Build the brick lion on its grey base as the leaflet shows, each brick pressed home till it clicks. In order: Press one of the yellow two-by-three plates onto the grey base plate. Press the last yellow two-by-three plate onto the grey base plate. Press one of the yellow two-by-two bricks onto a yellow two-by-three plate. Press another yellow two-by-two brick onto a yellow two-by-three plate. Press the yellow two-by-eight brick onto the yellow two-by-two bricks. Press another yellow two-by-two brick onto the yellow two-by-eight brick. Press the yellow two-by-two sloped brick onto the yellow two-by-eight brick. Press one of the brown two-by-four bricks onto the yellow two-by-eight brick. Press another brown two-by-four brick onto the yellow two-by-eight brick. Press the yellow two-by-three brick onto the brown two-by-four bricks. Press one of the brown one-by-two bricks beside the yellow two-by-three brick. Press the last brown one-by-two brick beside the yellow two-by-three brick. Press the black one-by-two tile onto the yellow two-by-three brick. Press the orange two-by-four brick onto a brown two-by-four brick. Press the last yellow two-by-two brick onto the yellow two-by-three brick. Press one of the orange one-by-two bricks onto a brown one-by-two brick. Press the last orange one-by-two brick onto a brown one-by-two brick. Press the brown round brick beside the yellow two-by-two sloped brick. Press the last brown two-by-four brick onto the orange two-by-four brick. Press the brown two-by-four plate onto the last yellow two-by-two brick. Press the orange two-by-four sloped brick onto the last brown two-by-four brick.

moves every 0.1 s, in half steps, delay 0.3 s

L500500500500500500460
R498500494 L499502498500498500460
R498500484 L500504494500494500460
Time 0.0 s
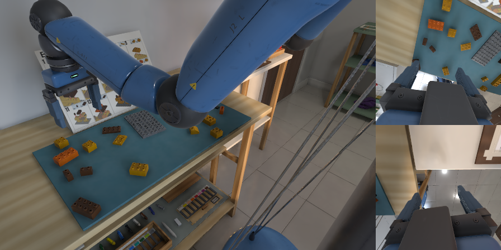C535 R575602533500600500559500581094e594550456 L433583381500600500559500581094e499550345

R495500468500502500500 L500506485500488500500
R493502452500504500500 L498508478500482500460
R492504434500504500500 L498512469500476500500
R490504418500506500500 L500516461500470500500
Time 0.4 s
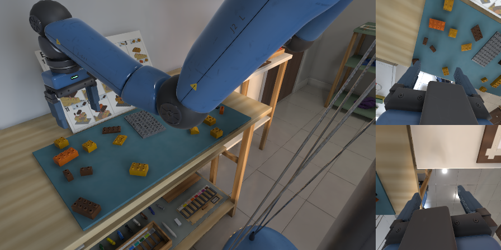C535 R574602531500600500559500581094e594551455 L433584380500600500556500583078e500550344

R489506408500506500500 L498516457500466500500
R492508403500506500500 L498514457500464500500
R493508400498506501500 L498514457500464500500
R496506402498506501500 L497516457500462500500
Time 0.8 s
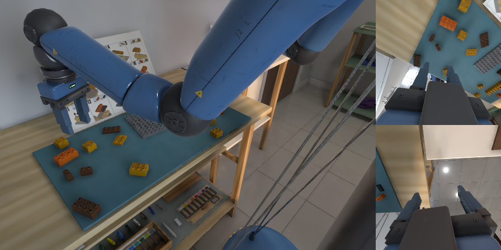C535 R572603515500600500562500578094e595557442 L432587373500600500538500593046e501552341

R498506403500506500500 L497516457500462500500
R501508400500506500500 L498518455500464500500
R504508401498506501500 L498516457500464500500
R506506401498506501500 L499516459500464500500
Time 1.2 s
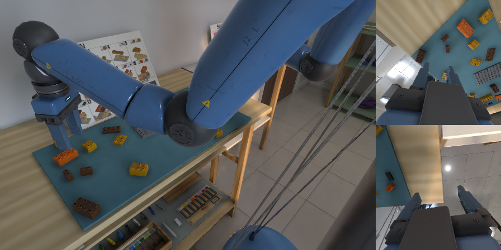C535 R571604493500600501566499575094e600563423 L432591363500600500510500600046e503554336

R508506402498506501500 L498514463500470500500
R511508404498506501500 L498512469498476501500
R513508405500506500500 L498508478498482501500
R516506406500506500500 L500504485500488500500
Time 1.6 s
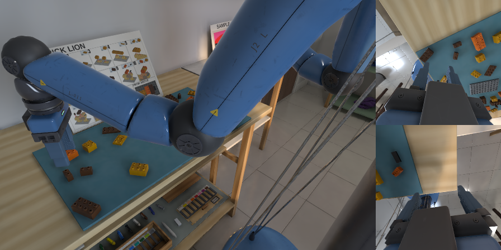C535 R572606471500600500569500572094e608564404 L431595354500600500482500598046e505556332

R514506417498506501500 L500502492500494500500
R512506432498504501500 L501500498500498500500
R509504452 L501500502
R506502469500502500500
